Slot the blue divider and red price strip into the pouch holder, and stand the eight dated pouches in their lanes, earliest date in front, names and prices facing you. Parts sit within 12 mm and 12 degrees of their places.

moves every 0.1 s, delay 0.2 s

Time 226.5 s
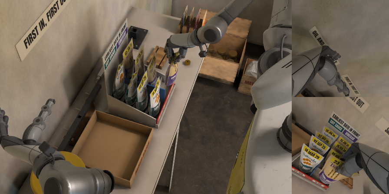C552 R526763501487599504407486534000t517539635i525553635m506555636r488552631e604647491 L432662368490498600597476509104t509510633i525388635m507387635r489387631e470722261

R497516498499501495500e485512505
R498513499499501496500t501509497e487511504
R499510499499500497500t501509497e490508503
R499505498t501509497
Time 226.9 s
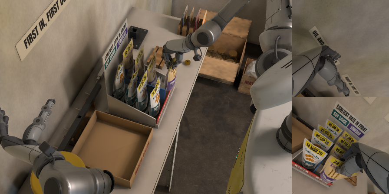C552 R524771501494600502406494535000t516539635i525553635m506554636r488552631e599651492 L432662368490498600597476509104t509510633i525388635m507387635r489387631e470722261

R500500498t501509498
Rt501509498
R501498499
Rt501509497m500497499
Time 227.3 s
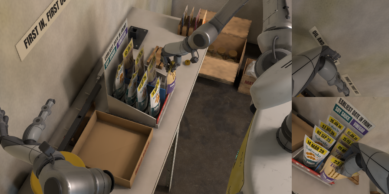C552 R524774501496600501406496534000t517539635i525553635m506554636r488552631e597653493 L432662368491498600597476509104t509510633i525388635m507387635r489387631e470722261

Rt501509497
Rt501509497
hold
R500497497t501509498
